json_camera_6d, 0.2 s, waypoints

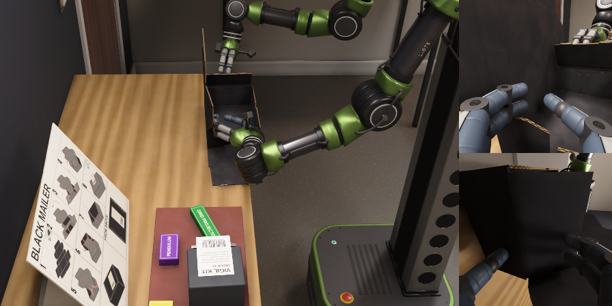R -18 -229 1861, -16 86 -48, 8 -47 -88, 70, tips 0 -44 145, 12 43 146, -12 43 146. L -19 -95 1710, -59 -48 65, 80 -23 55, 19, tips 0 19 146, 12 -18 147, -12 -16 146. Base. Camera 1974, 1 -78 -62
{"right": {"position": [-0.018, -0.229, 1.861], "rotation": [0.984, 0.179, -0.007, 0.080, -0.471, -0.878], "gripper": 0.070, "thumb": [0.000, -0.044, 0.145], "index": [0.012, 0.043, 0.146], "middle": [-0.012, 0.043, 0.146]}, "left": {"position": [-0.019, -0.095, 1.710], "rotation": [0.109, -0.848, -0.518, 0.802, -0.233, 0.550], "gripper": 0.019, "thumb": [0.000, 0.019, 0.146], "index": [0.012, -0.018, 0.147], "middle": [-0.012, -0.016, 0.146]}, "base": [0.000, 0.000, 0.000]}

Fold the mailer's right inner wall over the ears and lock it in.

{"right": {"position": [-0.019, -0.213, 1.850], "rotation": [0.983, 0.174, 0.051, 0.072, -0.118, -0.990], "gripper": 0.070, "thumb": [0.000, -0.044, 0.145], "index": [0.012, 0.044, 0.147], "middle": [-0.012, 0.042, 0.147]}, "left": {"position": [-0.016, -0.087, 1.716], "rotation": [0.104, -0.843, -0.528, 0.804, -0.241, 0.543], "gripper": 0.021, "thumb": [0.000, 0.020, 0.145], "index": [0.012, -0.018, 0.146], "middle": [-0.012, -0.018, 0.147]}, "base": [0.000, 0.000, 0.000]}
